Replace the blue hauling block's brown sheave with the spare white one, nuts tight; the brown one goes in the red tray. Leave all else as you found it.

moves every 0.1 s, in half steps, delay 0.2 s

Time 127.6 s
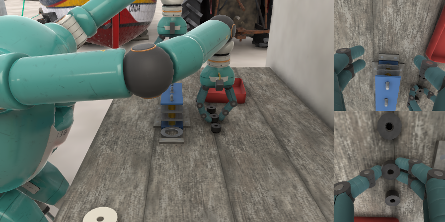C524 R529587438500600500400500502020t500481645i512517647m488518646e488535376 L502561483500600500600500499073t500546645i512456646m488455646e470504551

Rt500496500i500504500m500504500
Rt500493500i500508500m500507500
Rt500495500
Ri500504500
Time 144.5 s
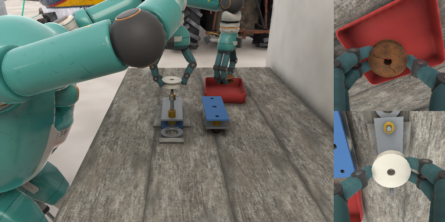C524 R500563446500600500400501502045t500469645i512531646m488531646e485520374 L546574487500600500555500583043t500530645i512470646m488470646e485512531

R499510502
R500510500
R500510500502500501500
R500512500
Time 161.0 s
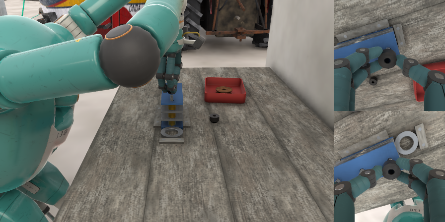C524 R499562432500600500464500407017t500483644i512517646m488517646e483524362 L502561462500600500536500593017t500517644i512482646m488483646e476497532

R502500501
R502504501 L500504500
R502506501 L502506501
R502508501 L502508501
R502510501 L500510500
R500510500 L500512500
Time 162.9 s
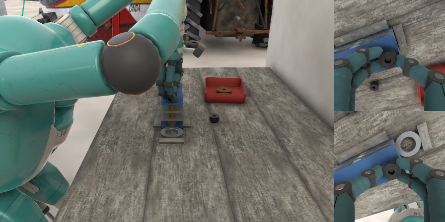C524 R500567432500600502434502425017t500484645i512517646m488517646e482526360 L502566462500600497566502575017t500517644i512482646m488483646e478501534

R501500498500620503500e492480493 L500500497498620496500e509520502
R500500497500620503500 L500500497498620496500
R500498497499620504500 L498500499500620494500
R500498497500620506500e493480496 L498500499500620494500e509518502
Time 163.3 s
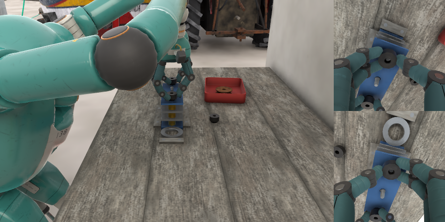C524 R500567432500600503400501492017t500484645i512517646m488517646e481522358 L502566462500600496600501508017t500517644i512482646m488483646e480506535

R498498499502618504500 L498498499500620494500
R497498497500620503500 L498498499498620496500
R498498499499620504500e491478498 L499498502498620496500e507518504
R497498500499612504500t500510496i500491497m500491497 L499498502498612496500t500489496i500509497m500508498
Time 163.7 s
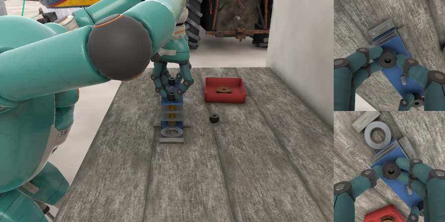C524 R500567431500600504431498572017t500484645i512517646m488517646e479519357 L502566461500600497569498427017t500517645i512483646m488483646e482511536

R497498500500568503500t500503499i500497499m500497499 L500500500498566496500t500496498i500503499m500503499
R500498500502512501500t500499500i500501500m500501500 L500500500498512499500t500501500i500499500m500499500
R500498503501450498500t500498500i500502500m500502500e502504501 L502498501502450501500t500502500i500498500m500498500
R500500503500406497500t500497500i500503500m500503500 L502500501502406504500t500502500i500496500m500496500
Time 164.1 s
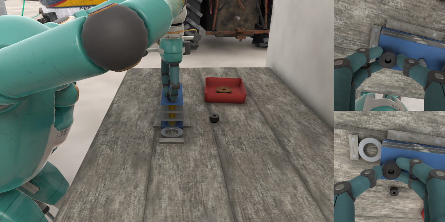C524 R499567431500600503484497599019t500482645i512518646m488518646e478516357 L502566461500600496516496401019t500519645i512482646m488483646e483513536

R500500503500386497500t500497500i500503500m500504500 L502500501500386506500t500502500i500496500e490478499
R502500501501384496500i500502500 L502500501500384506500
R500500500501384496500m500501500e506518500 L502500501502384504500i500499500
R500502500500384494500t500498500i500501500m500501500 L500500500502384504500t500502500m500499500
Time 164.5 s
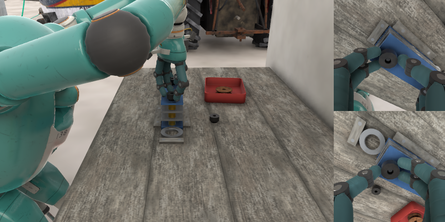C524 R500567431500600503420498560026t500478645i512521646m488522646e480520358 L502566462500600496580498440025t500521645i512478646m488479646e482509536

R502502501500382494500e506514505 L499500502502382504500t500502500i500499500m500498500
R500502503501382496500t500498500i500502500 L500502503502382504500t500502500
R499500502501384496500m500501500 L500500503502382504500t500502500e487474497
R500500500500384494500t500504500i500496500m500497500 L499500502500384506500t500496501i500503501m500503501
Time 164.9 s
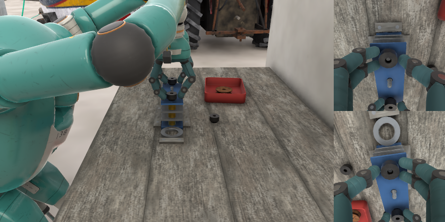C524 R500567432500600504403501478029t500476645i512522646m488523646e481524359 L502566462500600497598501522029t500523645i512477646m488478646e480505535

R499498502500382494500i500496500m500496500e505512504 L499500502500384506500
R499500502500390497500t500504500i500496500 L499500502502390504500t500495500i500504500m500504500
R500500503500428497500t500504500i500496500m500496500 L500500500502428501500t500496500i500505500m500505500
R502502501500476500500t500501500i500500501m500500501 L500502500500476500500t500494498i500504499m500503499
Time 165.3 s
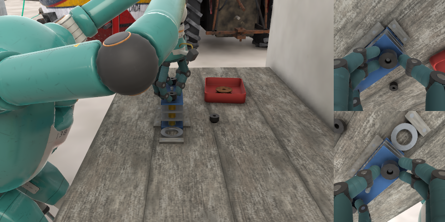C524 R499567432500600503444503417023t500480645i512520646m488520646e482527359 L502566462500600496557503582024t500520646i512479647m488480647e477500535

R500500500499540502500t500506498i500496499m500496499 L502500501498540499500t500489496i500508498m500507498
R501500498500592503500t500511496i500491497m500491497e494482495 L503500500500592497500t500483493i500512496m500511496
R501500498500616503500t500515494i500488495m500487495 L503500500498616496500t500484493i500512495
R501500498499620504500t500511496i500491497m500491497 L501498498498620496500t500485494i500514495m500512496e509518502
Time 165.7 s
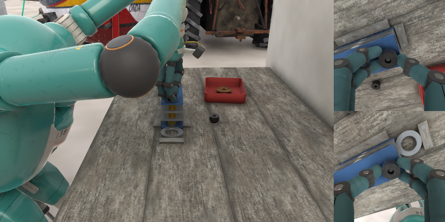C524 R500567432500600503443502418020t500482645i512518647m488519647e482526359 L502566462500600496557503582018t500517645i512481647m488482646e478502535

R501500498500620506500t500512496i500490497m500490497 L501498498500620494500
R500498497502620504500e491478492 L500498497500620494500
R500498497499620504500t500512495i500489496 L500498497498620496500
R500500497499620504500 L500498497498620496500
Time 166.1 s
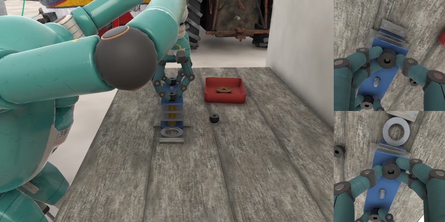C524 R500567432500600504400500492017t500483645i512517646m488517646e481523358 L502566462500600497600500508017t500516645i512482646m488483646e480506535

R498500499500620506500t500514494i500488496m500488496e493480496 L498498499498620493500e507516501
R498498499500620506500 L498498499498620493500
R497498500499620504500 L498498499498620496500
R497498500499612504500t500510496i500491497m500491497e493480499 L500498500498612496500t500488495i500509497m500509497e507516498
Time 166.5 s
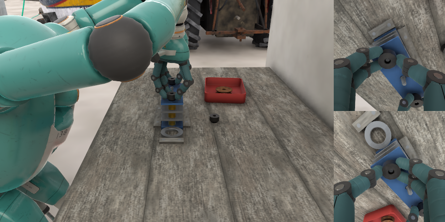C524 R500567431500600503439497579017t500483645i512517646m488517646e479518358 L502566461500600497561497421017t500517645i512483646m488483646e482511536

R499498502500566503500t500504499i500497499m500497499 L500498500498566496500t500496498i500503499m500503499
R499498502502512501500t500499500i500501500m500501500 L500498500498512499500t500501500i500499500m500499500
R500500503501452498500t500498500i500502500m500502500 L502500501500452503500t500502500i500498500m500498500
R502500501501406496500t500498500i500504500m500504500 L502500501502406504500t500503500i500497500m500497500
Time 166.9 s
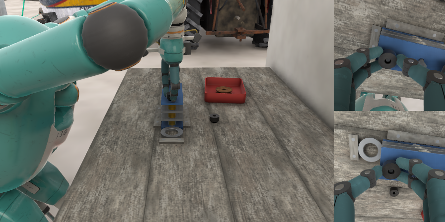C524 R499567431500600503486497599018t500482645i512518647m488517647e478516358 L502566461500600497514497401018t500518646i512482646m488483646e483513536

R502500501501386496500t500497500i500504500m500504500e507518504 L500500503502386504500t500503500i500496500m500496500
R502500501501384496500 L500500503500384503500t500505500i500496500m500495500e489476501
R500502500500384494500m500502500 L500500503502384504500t500504500
R500502500500384494500t500498500i500501500 L500500500500384506500i500499500m500499500
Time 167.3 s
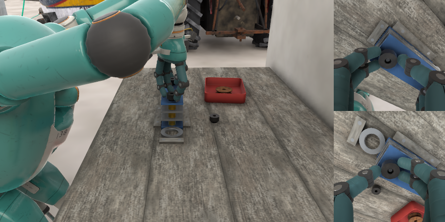C524 R500567431500600504427497568026t500479645i512521647m488521647e480520358 L502566462500600497573498431026t500522646i512478647m488479646e482509536

R499500502498382496500i500501500m500501500e506516505 L500502500500382506500e490478497
R500500503498382496500 L499500502502382504500
R500500503501384496500t500499500e505512504 L499500502502384504500
R500500500501384496500t500504500i500495500m500496500 L499500502500382506500t500495500i500504500m500504500
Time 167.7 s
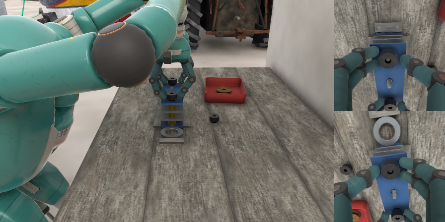C524 R500567432500600503402501478030t500476645i512523647m488523647e481524359 L502566462500600497598501521031t500525646i512477647m488476646e480505535

R500500500501384496500m500495500 L502500501500382506500t500494500i500505500m500505500
R499500502500390497500t500504500i500494500m500495500 L500500500502392504500t500494500i500505500e487476497
R500500503500426497500i500499500m500498500 L499500502500428503500t500495500i500505500m500505500
R500500500500476497500t500504499i500496499m500497499 L500500503502476501500t500496498i500502499m500502499
